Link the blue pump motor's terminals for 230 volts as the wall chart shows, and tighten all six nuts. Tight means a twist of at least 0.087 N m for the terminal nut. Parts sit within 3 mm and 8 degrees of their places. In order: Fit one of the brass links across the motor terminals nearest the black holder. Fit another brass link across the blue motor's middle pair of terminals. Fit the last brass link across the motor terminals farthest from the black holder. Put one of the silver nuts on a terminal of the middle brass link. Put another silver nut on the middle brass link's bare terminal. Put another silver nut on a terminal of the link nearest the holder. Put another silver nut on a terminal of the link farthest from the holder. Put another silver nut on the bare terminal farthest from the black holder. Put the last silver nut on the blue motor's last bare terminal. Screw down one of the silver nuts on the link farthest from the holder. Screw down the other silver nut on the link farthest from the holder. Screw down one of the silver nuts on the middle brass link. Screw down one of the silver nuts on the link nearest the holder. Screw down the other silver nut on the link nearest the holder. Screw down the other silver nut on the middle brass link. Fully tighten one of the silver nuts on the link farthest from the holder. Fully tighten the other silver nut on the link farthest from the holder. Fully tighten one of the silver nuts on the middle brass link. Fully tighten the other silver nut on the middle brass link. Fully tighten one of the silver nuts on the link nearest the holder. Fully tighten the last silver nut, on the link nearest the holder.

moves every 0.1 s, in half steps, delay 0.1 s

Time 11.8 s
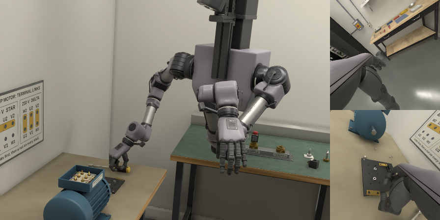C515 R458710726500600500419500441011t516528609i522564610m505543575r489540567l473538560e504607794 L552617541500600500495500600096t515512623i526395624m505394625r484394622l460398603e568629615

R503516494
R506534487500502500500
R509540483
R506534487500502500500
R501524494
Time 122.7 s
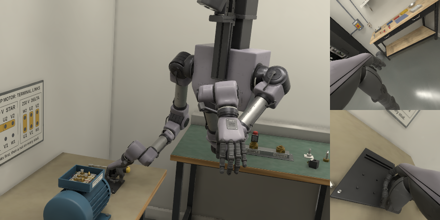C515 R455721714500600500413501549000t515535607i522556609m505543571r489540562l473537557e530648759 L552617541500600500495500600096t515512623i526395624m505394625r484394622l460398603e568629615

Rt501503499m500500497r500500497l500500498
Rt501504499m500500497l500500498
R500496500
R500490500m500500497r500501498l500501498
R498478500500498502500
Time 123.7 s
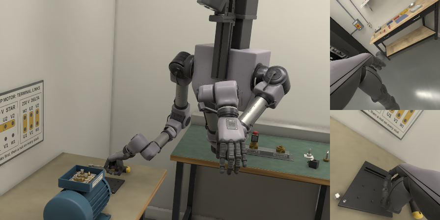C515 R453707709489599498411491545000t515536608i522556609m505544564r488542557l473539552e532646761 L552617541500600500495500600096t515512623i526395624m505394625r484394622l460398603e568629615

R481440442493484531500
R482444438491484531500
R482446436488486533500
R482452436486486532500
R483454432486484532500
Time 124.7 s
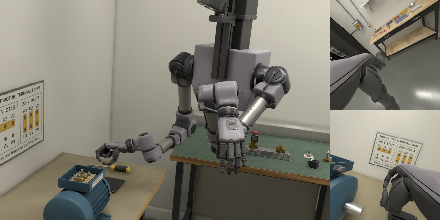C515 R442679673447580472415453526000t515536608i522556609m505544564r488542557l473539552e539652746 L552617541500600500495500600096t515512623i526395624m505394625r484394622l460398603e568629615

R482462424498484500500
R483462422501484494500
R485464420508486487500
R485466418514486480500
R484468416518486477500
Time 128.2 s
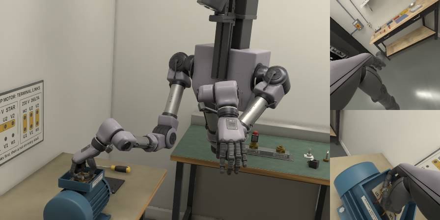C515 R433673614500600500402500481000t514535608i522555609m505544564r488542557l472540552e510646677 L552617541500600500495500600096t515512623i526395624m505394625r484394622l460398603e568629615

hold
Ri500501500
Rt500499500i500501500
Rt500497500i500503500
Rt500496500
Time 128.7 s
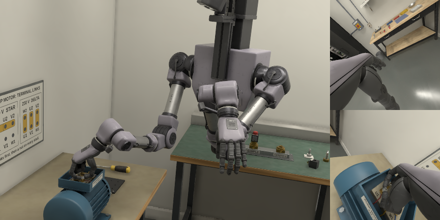C515 R433673614500600500402500481002t514534608i522557609m505544564r488542557l472540552e510646677 L552617541500600500495500600096t515512623i526395624m505394625r484394622l460398603e568629615

Rt500498500i500503500m500500502r500499502l500499501
Rt501500500i500502500m500499505r500499505l500499504
Rm500500506r500499505l500499505
R500498500m500500506r500499506l500499505
Rm500500505
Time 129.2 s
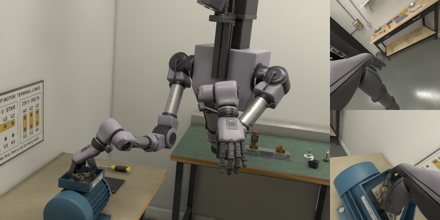C515 R433673614500600500402500481006t515532608i522561609m505544569r489541562l473539556e510646677 L552617541500600500495500600096t515512623i526395624m505394625r484394622l460398603e568629615

R500496500m500499504r500500503l500499502
R500492500t500498500i500502500
R500482500t500496500i500504500m500500501r500500501
R500472502l500500501
R504472511493502505500
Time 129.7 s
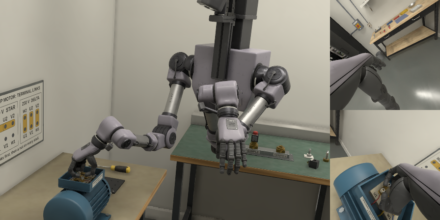C515 R433670614500600500402500481009t515529608i522563609m505543574r489540566l473538559e510645677 L552617541500600500495500600096t515512623i526395624m505394625r484394622l460398603e568629615

R508480526486506512500
R515490545481510517500
R518494560476510522500
R520498572474512524500
R521504579476514524500
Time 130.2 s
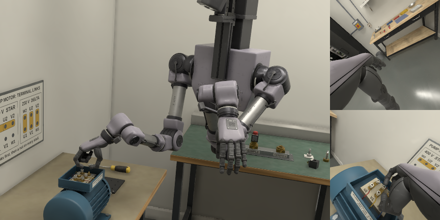C515 R436665625485598484402483490011t515528608i522565609m505543574r489540566l473538560e519652687 L552617541500600500495500600096t515512623i526395624m505394625r484394622l460398603e568629615

R519508580476514524500
R519512578476512524500
R519516580475512526500
R519518578478514525500
R520522576482514521500
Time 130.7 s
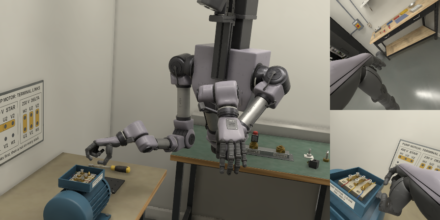C515 R440667646460585466408461508011t515528608i522565609m505543574r489540566l473538560e535657714 L552617541500600500495500600096t515512623i526395624m505394625r484394622l460398603e568629615

R519526570489512514500
R519530570495512507500
R519532568500512502500
R517536566503514496500
R518538562505514493500
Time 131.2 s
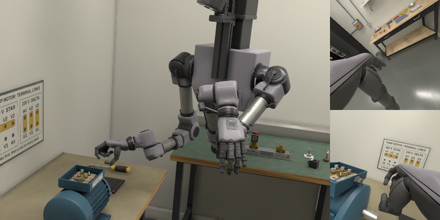C515 R445675665449579466414454521011t515528608i522565609m505543574r489540566l473538560e542654737 L552617541500600500495500600096t515512623i526395624m505394625r484394622l460398603e568629615

R519542558509514485500
R519548554512514476500
R519552546515512470500
R517558541516512468500
R516562535516512468500
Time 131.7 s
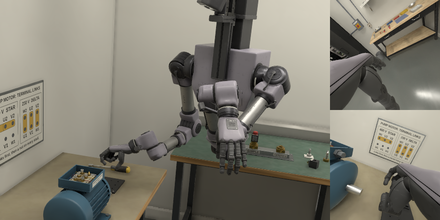C515 R451688680462590480409468528011t515528608i522565609m505543574r489540566l473538560e545652744 L552617541500600500495500600096t515512623i526395624m505394625r484394622l460398603e568629615

R513566531514514468500
R510568522513514470500
R506570515513512470500
R504570511513512472500
R501562506510510475500
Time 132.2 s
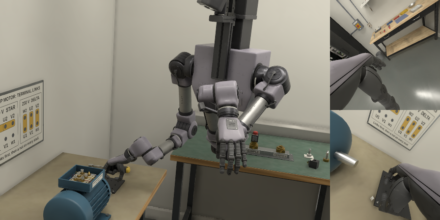C515 R455707687489599495407491537011t515528608i522565609m505543574r489540566l473538560e540654742 L552617541500600500495500600096t515512623i526395624m505394625r484394622l460398603e568629615

R500550502507506481500
R498538500504504488500
R500520500
R500506500
hold
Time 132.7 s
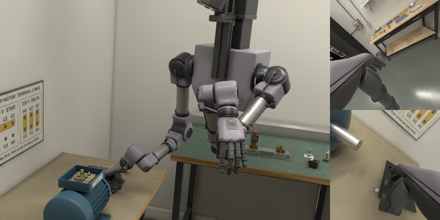C515 R455717688500600500409500541011t515528608i522565609m505543574r489540566l473538560e534655737 L552617541500600500495500600096t515512623i526395624m505394625r484394622l460398603e568629615

R500500500
R500500498502500500500
R499500496511500498500
R497498493519502495500
R495498491528502492500
R495498491534502492500
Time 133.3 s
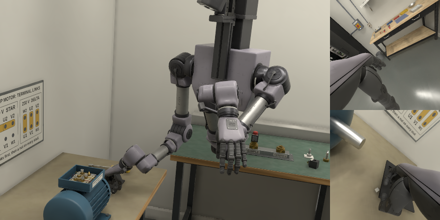C515 R455717688502600507409499541011t515528608i522565609m505543574r489540566l473538560e533656733 L552617541500600500495500600096t515512623i526395624m505394625r484394622l460398603e568629615

R496498489534502490500
R496500489534502490500
R495502491536500490500
R497504491534500492500
R499506494525500494500
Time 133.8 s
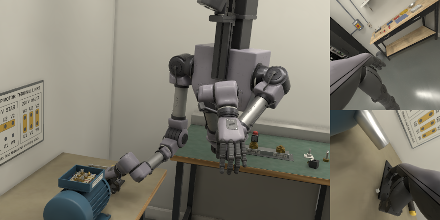C515 R454717686511592538409494541011t515528608i522565609m505543574r489540566l473538560e526658716 L552617541500600500495500600096t515512623i526395624m505394625r484394622l460398603e568629615

R498506498517502495500
R500506500509502497500
R500504500
hold
hold
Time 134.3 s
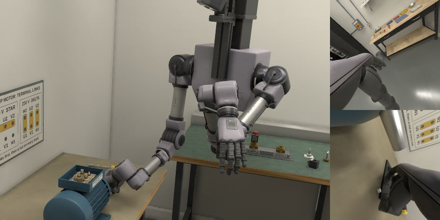C515 R454718686515585551409491541011t515528608i522565609m505543574r489540566l473538560e523657709 L552617541500600500495500600096t515512623i526395624m505394625r484394622l460398603e568629615

R498500500
hold
R500502500
R500508500
R500514500
R500518500
R500518500
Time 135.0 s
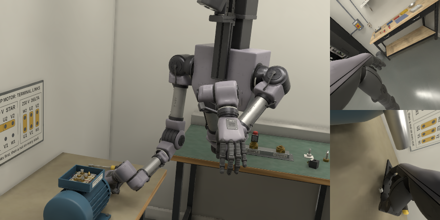C515 R454720686515585550409491541011t515528608i522565609m505543574r489540566l473538560e522657709 L552617541500600500495500600096t515512623i526395624m505394625r484394622l460398603e568629615

hold
hold
Rt501502501i500499501
Rt501506501i500496501
hold
Rt500504500i500495500
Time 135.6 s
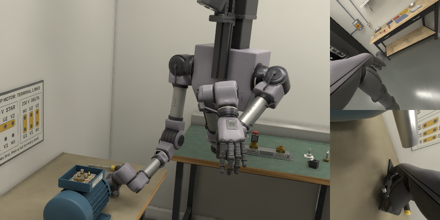C515 R454722686514585550409491541009t516530609i522563609m505543574r489540566l473538560e522657709 L552617541500600500495500600096t515512623i526395624m505394625r484394622l460398603e568629615

Rt500502499i500495500
Rt500502499i500495500
Ri500495501
Rt500499500i500499500
Rt500502498i500498498m500500499r500500499l500500498
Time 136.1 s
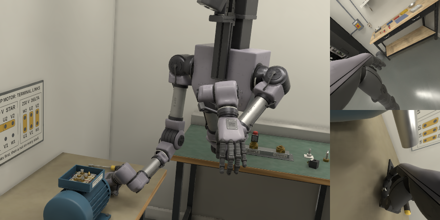C515 R454722686514585550409491541001t516534609i522557610m505543574r489540566l473538560e522657709 L552617541500600500495500600096t515512623i526395624m505394625r484394622l460398603e568629615

Rt501504498i500498498m500500497r500500497
Rt501505498i500496499l500500497
Rt501503499i500498500m500500497r500500497
Rm500500497r500500497l500500498
Rm500500497r500501498l500501498
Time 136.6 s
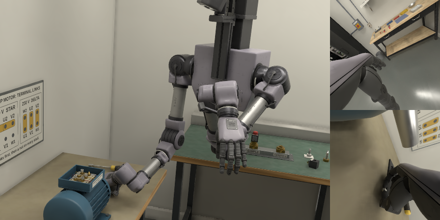C515 R454722686515585550409491541001t515534608i522556609m505544571r489540563l473538557e522657709 L552617541500600500495500600096t515512623i526395624m505394625r484394622l460398603e568629615

hold
hold
R500494500
R500486500
R500480500496500501500
R502480500489498502500
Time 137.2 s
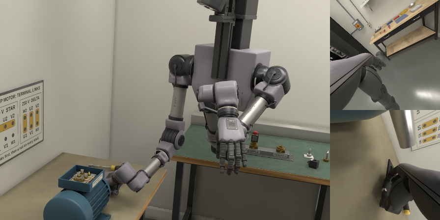C515 R454721686515585550409491541001t515534608i522556609m505544568r489541561l473539555e522657709 L552617541500600500495500600096t515512623i526395624m505394625r484394622l460398603e568629615

R505482497479500507500
R506484491470500509500
R507486483464500510500
R506490477462500510500
R506496475462500512500
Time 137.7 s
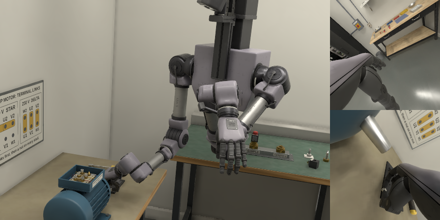C515 R455716683509595531410495542001t515534608i522556609m505544568r489541561l473539555e528658717 L552617541500600500495500600096t515512623i526395624m505394625r484394622l460398603e568629615

R506500475463500512500
R509502481464500510500
R511506486462500510500
R515508494462500510500
R518510501464500510500
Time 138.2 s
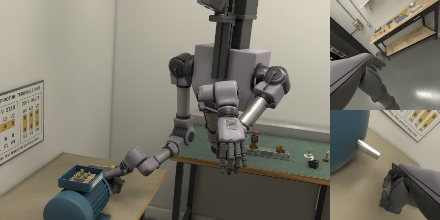C515 R457716676499600496410501543001t515534608i522556609m505544568r489541561l473539555e536657726 L552617541500600500495500600096t515512623i526395624m505394625r484394622l460398603e568629615

R521512510462500512500
R520516514462500512500
R518518515466500510500i500498499r500500499
R512518510472500508500t501504499m500500499l500500499
R505516505481500505500
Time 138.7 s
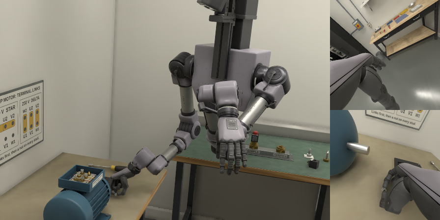C515 R461720677489592463409506542001t515534608i522556609m505544568r488541561l473539555e544653741 L552617542500600500495500600096t515512623i526395624m505394625r484394622l460398603e568629615

R502514502
R500510502
R500506500498500500500
R500506500
hold
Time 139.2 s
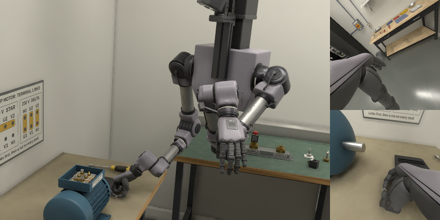C515 R462722677487588454409508541000t516535608i522555609m505544567r488541560l473539554e544652744 L552617541500600500495500600096t515512623i526395624m505394625r484394622l460398603e568629615

hold
Rt500501500m500500501l500500501
Ri500499500m500500501l500500501
Rt500499500i500501500m500500499l500500499
Rm500500499l500500499
Rt500498500i500502500
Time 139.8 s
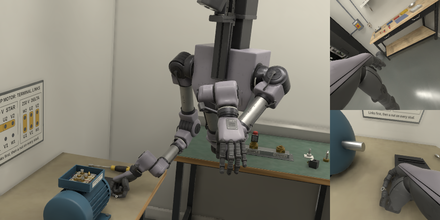C515 R462723677487588454409508541000t516535608i522556609m505543568r488541560l473539555e544652744 L552617541500600500495500600096t515512623i526395624m505394625r484394622l460398603e568629615

hold
Rt500496500i500503500
Rt500492500i501507500m500500502r500500502l500500502
Rt500492501m500500506r500499504l500499504
Rt499496501m500500507r500499505l500499504
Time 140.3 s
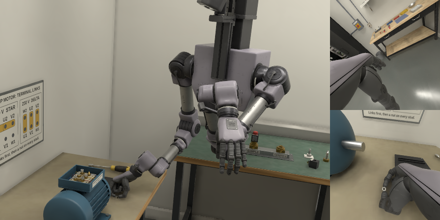C515 R462723677487588455409508541006t516531608i522560609m505543567r488541560l473539554e544652744 L552617541500600500495500600096t515512623i526395624m505394625r484394622l460398603e568629615

Rt499500501i500502501m500501507r500500505l500499503
Rt499502500m500501505r500500504l500500502
Rm500501504
Rr500501503l500500501
Rr500502503
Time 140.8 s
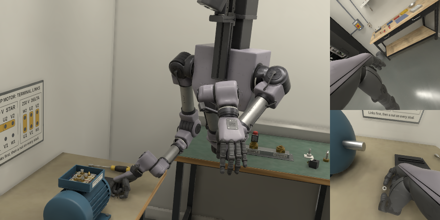C515 R463723677487588455410508542011t515528608i522565610m505544577r489539565l473538559e544652744 L552617541500600500495500600096t515512623i526395624m505394625r484394622l460398603e568629615

Rr500502503
R495494503m500500499r500502503
R495488503500498500500r500502503
R494484501504494501500m500500498
R496482497508488503500m500500498r500501500
R495482493513482504500r500499498
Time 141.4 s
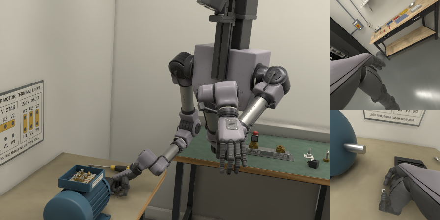C515 R462720677488589456408507539011t515529608i522565610m505544576r489541569l473538559e544652744 L552617542500600500495500600096t515512623i526395624m505394625r484394622l460398603e568629615

R493482493522476504500
R491482492526472504500
R493482495526470504500r500500499
R496486501526470502500
R497486508526470500500
